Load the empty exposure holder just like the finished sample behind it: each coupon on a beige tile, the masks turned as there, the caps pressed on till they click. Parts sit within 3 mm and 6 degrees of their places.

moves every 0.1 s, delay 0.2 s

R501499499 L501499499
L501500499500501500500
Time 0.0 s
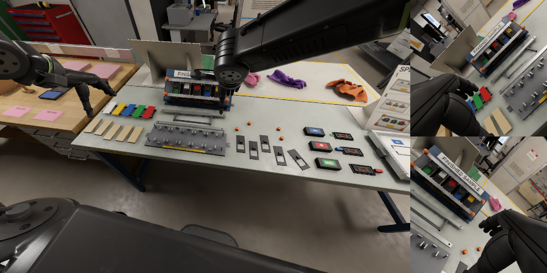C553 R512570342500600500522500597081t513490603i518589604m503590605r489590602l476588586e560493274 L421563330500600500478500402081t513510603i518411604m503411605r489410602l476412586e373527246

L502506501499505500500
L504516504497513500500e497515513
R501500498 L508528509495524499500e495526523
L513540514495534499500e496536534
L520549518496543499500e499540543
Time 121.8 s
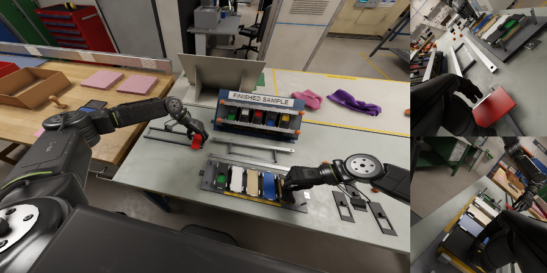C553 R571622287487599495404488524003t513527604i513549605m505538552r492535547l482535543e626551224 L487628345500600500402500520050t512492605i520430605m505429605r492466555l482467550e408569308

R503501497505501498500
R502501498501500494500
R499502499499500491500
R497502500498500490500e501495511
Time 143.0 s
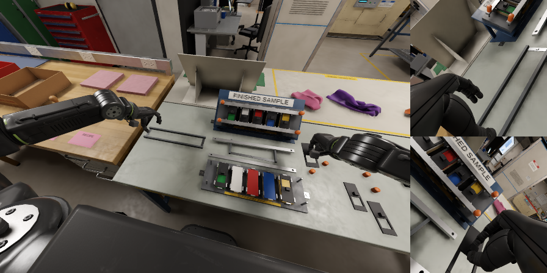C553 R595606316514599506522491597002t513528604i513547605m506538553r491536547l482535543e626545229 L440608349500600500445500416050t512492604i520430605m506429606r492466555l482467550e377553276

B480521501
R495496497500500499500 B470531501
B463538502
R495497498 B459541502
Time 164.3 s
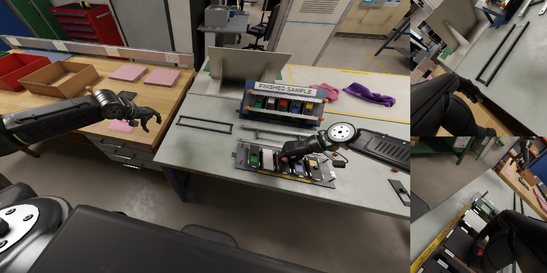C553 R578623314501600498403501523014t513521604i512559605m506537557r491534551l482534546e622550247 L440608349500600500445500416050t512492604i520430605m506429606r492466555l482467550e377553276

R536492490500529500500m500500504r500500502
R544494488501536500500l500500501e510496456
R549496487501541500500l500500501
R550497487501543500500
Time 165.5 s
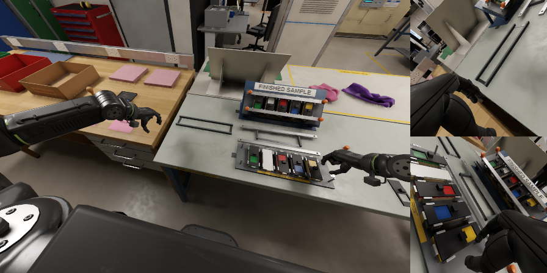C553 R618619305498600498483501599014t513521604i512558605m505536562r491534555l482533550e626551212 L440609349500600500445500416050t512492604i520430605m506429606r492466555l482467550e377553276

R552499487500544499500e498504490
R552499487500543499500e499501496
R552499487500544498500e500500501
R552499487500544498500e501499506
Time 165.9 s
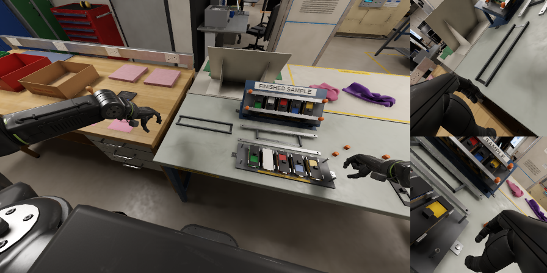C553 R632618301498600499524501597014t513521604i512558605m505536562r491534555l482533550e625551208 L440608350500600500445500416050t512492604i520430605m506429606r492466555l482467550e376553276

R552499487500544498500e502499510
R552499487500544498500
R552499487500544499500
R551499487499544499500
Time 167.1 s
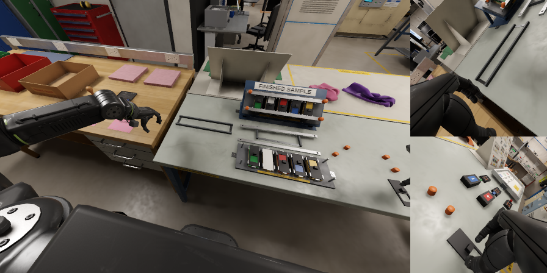C553 R681620289499600501600501491014t513521604i512558605m505536562r491534555l482533550e626549228 L440609349500600500445500416050t512492604i520430605m506429606r492466555l482467550e376553276

hold
hold
hold
hold
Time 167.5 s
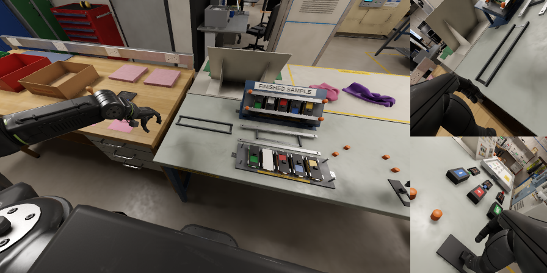C553 R684621289500600500598500482014t513521604i512558605m505536562r491534555l482533550e626549231 L440609349500600500445500416050t512492604i520430605m506429606r492466555l482467550e376553276

hold
R499506497
R498513495500501500500
R498519495
R499520497
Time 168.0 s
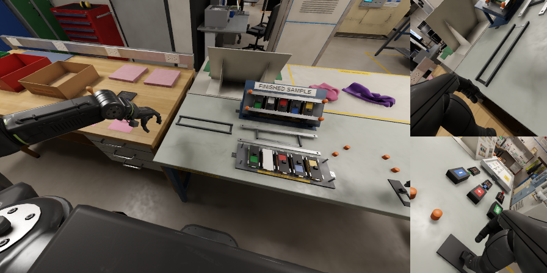C553 R684623288500600500598500482014t513521604i512558605m505536562r491534555l482533550e626550231 L440609349500600500445500416050t512492604i520430605m506429606r492466555l482467550e376553276

R499518498
R499513499
R499508499
hold
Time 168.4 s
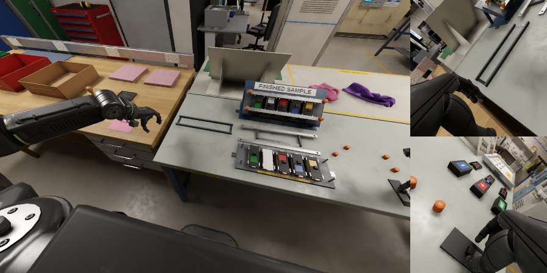C553 R684629288500600500598500481014t513521604i512558605m505536562r491534555l482533550e625552233 L440609349500600500445500416050t512492604i520430605m506429606r492466555l482467550e376553276

hold
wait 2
Rt500505500i500496500
R500499500
Rt500505500i500496500
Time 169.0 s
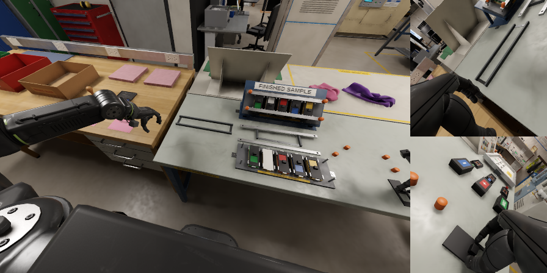C553 R684630288500600500598500481014t513521604i512558605m505536562r491534555l482533550e625552233 L440609349500600500445500416050t512492604i520430605m506429606r492466555l482467550e376553276

Rt500504500i500501500
Rt500504500
Rt500505500
Rt500505500
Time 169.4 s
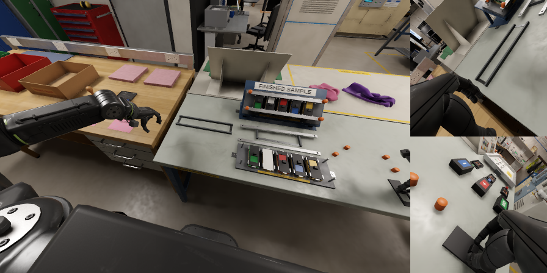C553 R684630288500600500598500481008t513526605i512556605m505537562r491534555l482533550e625552234 L440609349500600500445500416050t512492604i520430605m506429606r492466555l482467550e376553276

Rt500505500
Rt500505500
R499498499t500505500
R499491499500499500500t500502499i500499500
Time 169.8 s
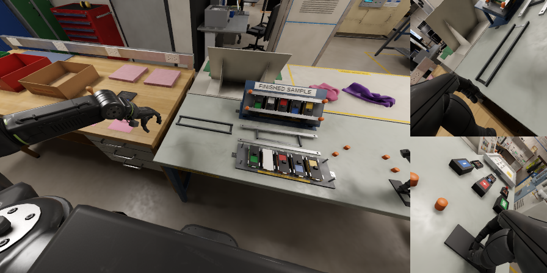C553 R684630288500600500598500481004t513531605i512558605m505537562r491534555l482533550e625552234 L440609349500600500445500416050t512492604i520430605m506429606r492466555l482467550e376553276

R496481500500497500500t501506498i501493499r500500499l500500499
R486470502501490499500t501511496i502487497m500500497r500500497l500500498
R474464506501481499500t501514494i502485495l501500498
R461467508501472499500i502486496l501500498
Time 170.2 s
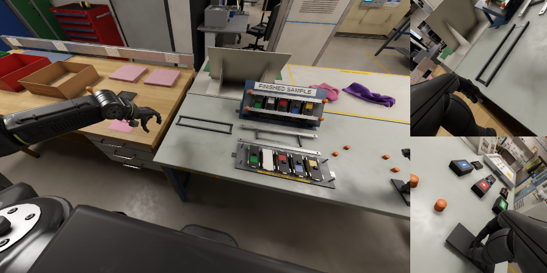C553 R684628288500600500598500482001t513533605i513557605m505537562r491534555l482533550e625551232 L440609349500600500445500416050t512492604i520430605m506429606r492466555l482467550e376553276

R452473510501466499500t501515494i502486496m500500497r500500498l501501498
R447481511501462499500r500500498
R445488512502460499500t502514495m500500497r500500498l500500498
R444492512502459499500m500500497r500500498l500500498
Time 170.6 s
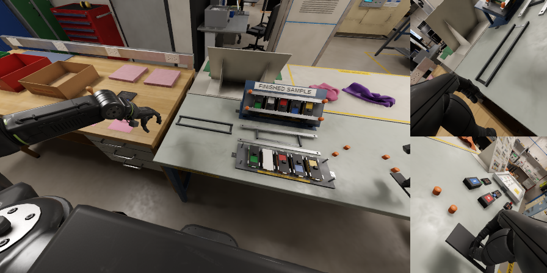C553 R672617291501600501599499512000t512534604i513556605m505537558r492534552l483533547e626550217 L440609349500600500445500416050t512492604i520430605m506429606r492466555l482467550e376553276

R443496512502458499500
R443497512502458500500m500500498r500501498l500500498
R443499512502459500500
R444499512503459501500
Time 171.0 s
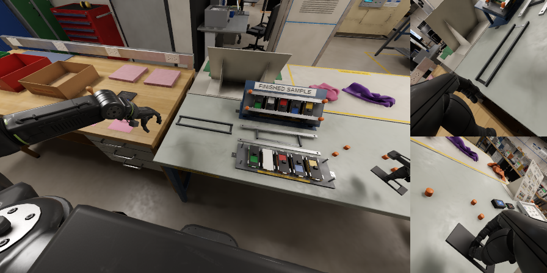C553 R655615295502600503584497554000t513534604i513556605m505537555r492534550l482533545e625551207 L440609349500600500445500416050t512492604i520430605m506429606r492466555l482467550e376553276

R444499513503459501500m500501499r500501498l500501499
R444500512502458501500
R444500512502458501500
R444499512502458501500
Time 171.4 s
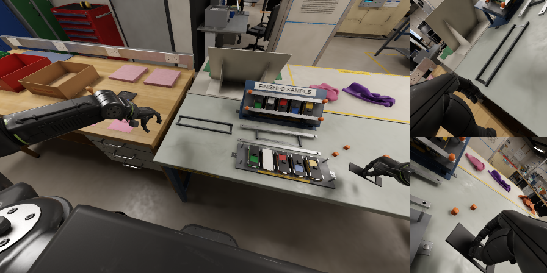C553 R637615299500600505553495585000t513534604i513556605m505537554r492535548l482534543e624551204 L440609350500600500445500416050t512492604i520430605m506429606r492466555l482467550e377553276

R444499513503459502500
R444499513503459502500
R444500513502459502500
R444499513502459502500
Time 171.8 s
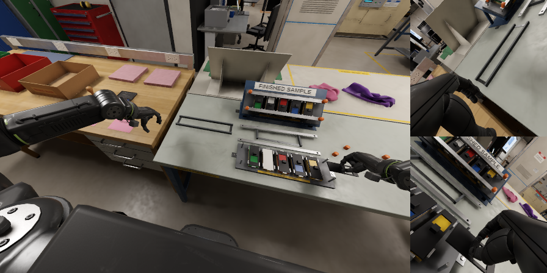C553 R620615303497600506511494599000t513534604i513556605m505538553r492535547l482534543e625551207 L440609350500600500445500416050t512492604i520430605m506429606r492466555l482467550e377553276

R444499513502459503500
R444499513501459503500
R444499514501458503500e502496545 Le499500501
R444500514501458503500e500495550
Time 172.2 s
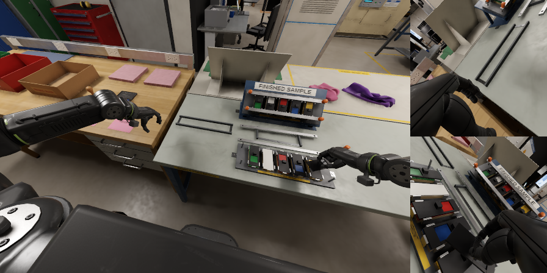C553 R602615308493600505467493594000t513534604i513556605m505538553r492535547l482534543e626550215 L440609350500600500445500416050t512492604i520430605m506429606r492466555l482467550e377553276

R444500514501458503500
R444501513501459503500
R444502513500459503500
R446505512500461503500
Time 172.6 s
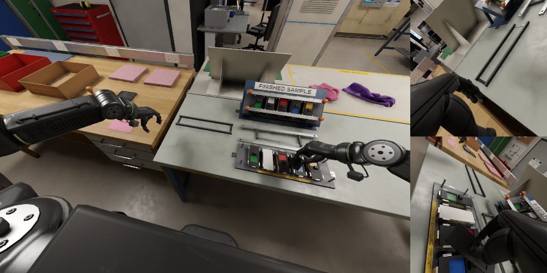C553 R585615312489599502429491570000t513534604i513556605m505538553r492535547l482534543e626549231 L440609349500600500445500416050t512492604i520430605m506429606r492466555l482467550e376553276

R451508511500465503500
R461511508500472502500e484508546
R472513506500480502500
R484510502
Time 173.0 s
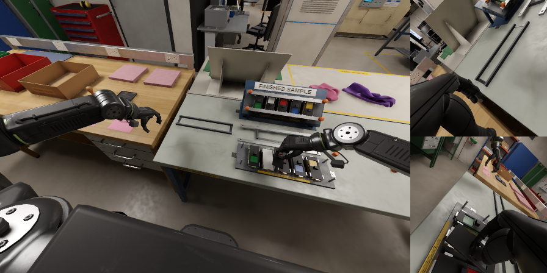C553 R568617316487599496407489535000t513534604i513556605m505538553r492535547l482534543e621552248 L440609349500600500445500416050t512492604i520430605m506429606r492466555l482467550e377553276

hold
hold
hold
hold
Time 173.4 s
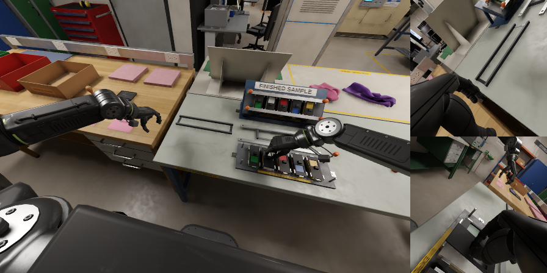C553 R563619317486599494403488523000t513534604i513556605m505538553r492535547l482534543e619553253 L440608349500600500445500416050t512492604i520430605m506429606r492466555l482467550e377553276

R503501500500499502500
R506502501500498503500
R506506500
R504509500500499502500
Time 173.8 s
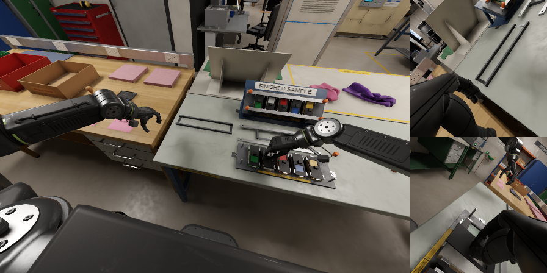C553 R563620317486599494403487522000t513534604i513556605m505538553r492535547l482534543e619553253 L440608349500600500445500416050t512492604i520430605m506429606r492466555l482467550e377553276

R502508500
R501506501
R501502502
R501501502502500499500
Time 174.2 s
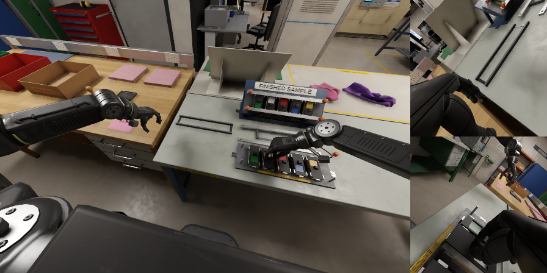C553 R564622317483598494403485521000t513534604i513556605m505538553r492535547l482534543e619555254 L440608349500600500445500416050t512492604i520430605m506429606r492466555l482467550e376553276

R501501501505501499500
R501502498508501498500
R503502497507501498500t501512495i502484495m500500499r500501500l500501500
R504502497505501497500
